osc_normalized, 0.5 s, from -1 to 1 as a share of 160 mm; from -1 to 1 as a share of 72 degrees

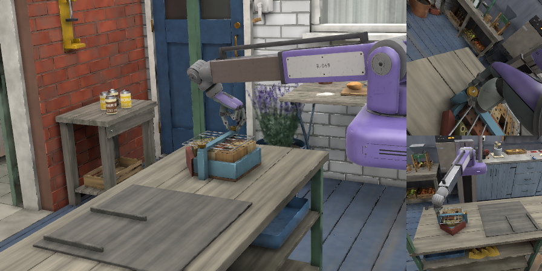R 644 -339 123, 0 0 -100, -96 -26 0, 18, tips 11 30 122, 24 62 123, 3 63 123, -8 29 65, -17 31 56. Base. Camera -116 1520 674, 41 -87 -28, -91 -42 -5

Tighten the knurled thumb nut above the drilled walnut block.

[0.000, 0.003, 0.001, 0.001, 0.000, 0.050, 0.42, 0.008, -0.042, 0.002, 0.008, 0.044, 0.002, -0.001, 0.038, 0.001, 0.004, 0.007, 0.006, -0.003, 0.000, 0.014, 0.000, 0.000, 0.000]
